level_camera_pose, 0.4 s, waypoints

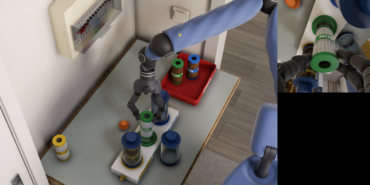R 11 1417 1036, -3 91 -42, 100 -1 -10, 45, tips 0 -34 176, 15 34 178, -15 33 178. Camera 2472, -1 77 63, 100 1 0
R503854509497591458600499490045t500500500i500500500m500500500

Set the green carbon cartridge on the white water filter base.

R503858509497591458600499490031t500527491i500476492m500478494
